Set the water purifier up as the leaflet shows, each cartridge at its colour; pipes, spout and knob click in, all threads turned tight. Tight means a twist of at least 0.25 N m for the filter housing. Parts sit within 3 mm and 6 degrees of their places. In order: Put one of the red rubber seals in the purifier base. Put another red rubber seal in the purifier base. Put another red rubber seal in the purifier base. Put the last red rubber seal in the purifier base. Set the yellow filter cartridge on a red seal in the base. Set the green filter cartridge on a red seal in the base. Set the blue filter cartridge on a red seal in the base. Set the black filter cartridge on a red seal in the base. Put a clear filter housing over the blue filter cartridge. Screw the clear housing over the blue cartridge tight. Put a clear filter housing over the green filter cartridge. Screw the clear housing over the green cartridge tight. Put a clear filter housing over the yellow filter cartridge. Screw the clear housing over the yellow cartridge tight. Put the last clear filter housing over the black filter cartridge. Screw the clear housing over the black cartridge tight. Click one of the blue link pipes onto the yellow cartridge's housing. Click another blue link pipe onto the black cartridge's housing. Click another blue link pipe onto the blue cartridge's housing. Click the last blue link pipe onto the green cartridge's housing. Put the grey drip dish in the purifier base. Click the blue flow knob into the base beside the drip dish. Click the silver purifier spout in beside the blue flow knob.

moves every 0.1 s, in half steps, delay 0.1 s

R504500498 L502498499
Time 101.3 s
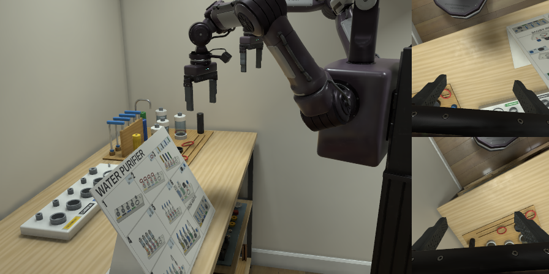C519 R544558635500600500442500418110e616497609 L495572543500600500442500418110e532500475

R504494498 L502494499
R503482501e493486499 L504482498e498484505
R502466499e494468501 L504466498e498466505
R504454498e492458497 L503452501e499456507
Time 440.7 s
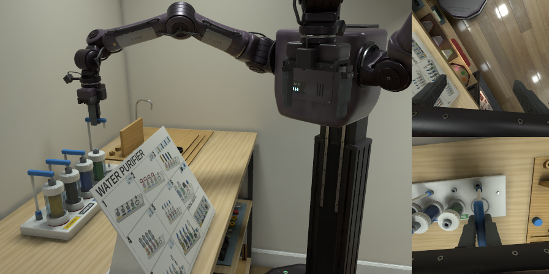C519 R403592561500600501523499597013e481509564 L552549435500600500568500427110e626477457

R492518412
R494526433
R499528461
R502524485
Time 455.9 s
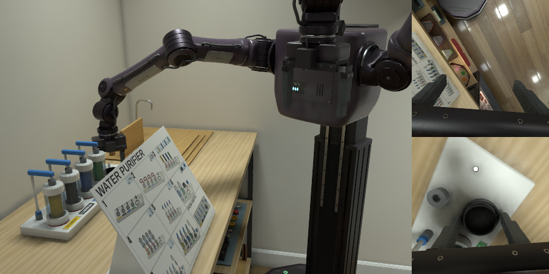C519 R414633563500600500593500538066e481526552 L552549435500600500568500427110e626477456

R540446550500480500486
R553460570500472500500
R560476582500468500481
R562486586500468500500
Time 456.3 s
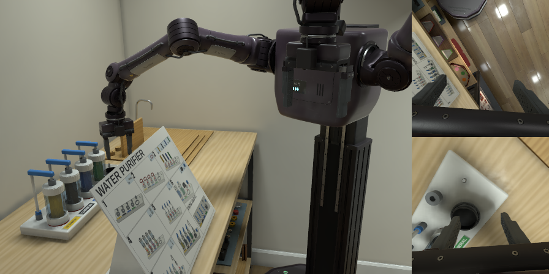C519 R423622575500600500585500553066e485518547 L552549435500600500568500427110e626477456

R562494586500468500500
R564498585499466498500
R564504585501466498500
R563512583502468499500
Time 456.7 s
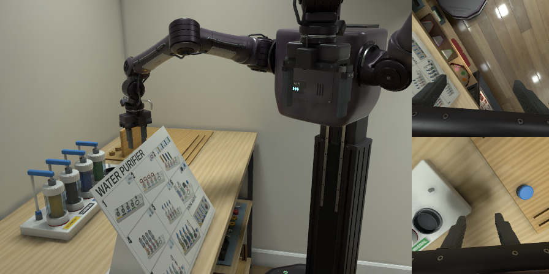C519 R435621592500600500571500570047e485519547 L552549435500600500568500427110e626477456

R557520577500470500500
R546532561500476500500
R532538543500484500500
R517534520500492500500
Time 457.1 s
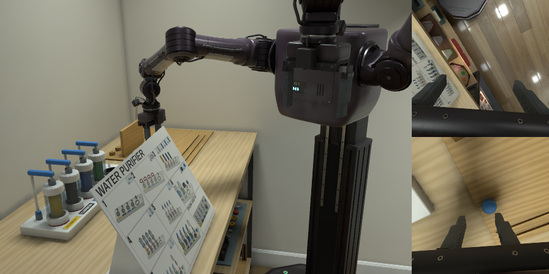C519 R447627609500600500553500585047e480527552 L552549435500600500568500427110e626477456

R506522506
R504510501
hold
hold
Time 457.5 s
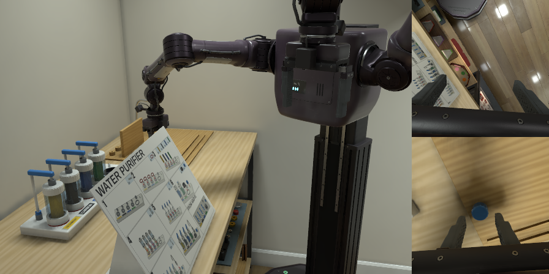C519 R449632611500600500551500586047e479529553 L552549435500600500568500427110e626477456

hold
R500510500
R499526498
R502534499
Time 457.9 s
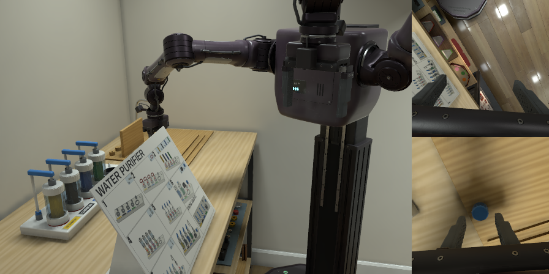C519 R448634611500600500551500586047e479531554 L552549435500600500568500427110e626477456

R504536501
R502528501
R502518499
R502506499
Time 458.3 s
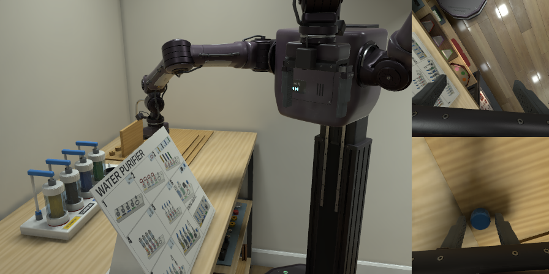C519 R448641611500600500551500586047e478534555 L552549435500600500568500427110e626477456

hold
hold
R504498499500500500460
R502498499500500500460
R502498501500500500460
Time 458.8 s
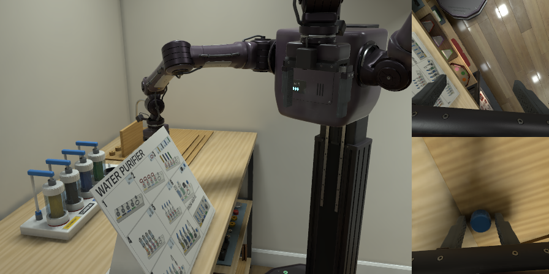C519 R448642611500600500551500586047e478535555 L552549435500600500568500427110e626477456

hold
R502498499500500500465
R502498499
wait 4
R502476499
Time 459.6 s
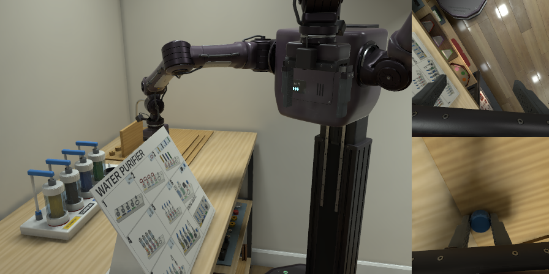C519 R448642611500600500551500586032e478535555 L552549435500600500568500427110e626477456

R496454495501496502500
R473440479501490502500
R450436461500482500500
R432446448499476498500
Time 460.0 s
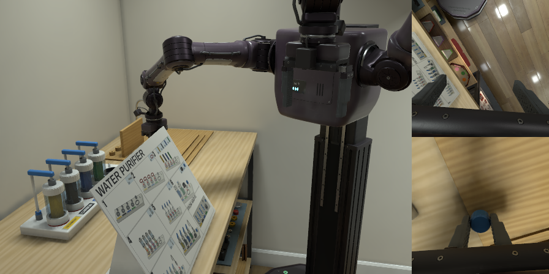C519 R446634609499600500548500588032e480531553 L552549435500600500568500427110e626477456

R422460442500472500500
R415472442500470500500
R415478440498470501500
R417486440499470502500
